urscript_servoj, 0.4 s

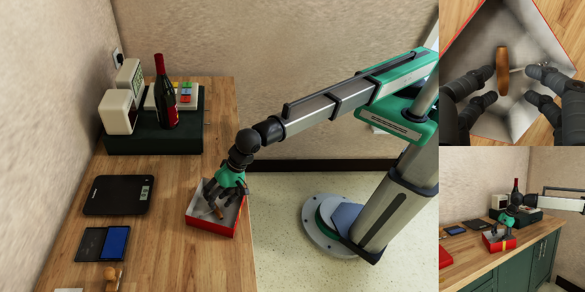R joints -76 165 196 -2 -67 5, 276 908 64, 12 37 -92, 29 87 39, 36, tips 18 -29 148, 18 24 147, -18 24 147, -18 -27 147. Torso joints 870. Camera -72 1272 811, 49 -52 -70, -72 -69 1
servoj([-1.3344, 0.165, 0.196, -0.0333, -1.1736, 0.0910])
rq_move(182)
set_thumb([0.018, -0.029, 0.148])
set_index([0.018, 0.024, 0.147])
set_middle([-0.018, 0.024, 0.147])
set_ring([-0.018, -0.027, 0.147])
set_torso([0.870])

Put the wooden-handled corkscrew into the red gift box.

servoj([-1.3342, 0.166, 0.197, -0.0315, -1.1874, 0.0899])
rq_move(190)
set_thumb([0.018, -0.024, 0.146])
set_index([0.018, 0.023, 0.147])
set_middle([-0.018, 0.023, 0.147])
set_ring([-0.018, -0.024, 0.147])
set_torso([0.919])
